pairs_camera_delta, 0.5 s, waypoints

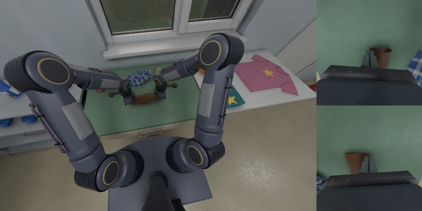R 16 -53 773, -1 44 90, 17 88 -43, 2. L -193 -19 754, -1 44 90, -17 -88 44, 2. Base. Head -10 60. Camera 1432, 0 -49 -87

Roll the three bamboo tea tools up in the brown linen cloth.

R: position x=-1 y=-17 z=-22 rotation rx=-1.6 ry=+0.4 rz=-0.3 grip=+1 | L: position x=-2 y=-19 z=-21 rotation rx=-1.6 ry=+0.0 rz=+0.0 grip=+1 | base forward=+0 left=+0 turn_left=+0.0
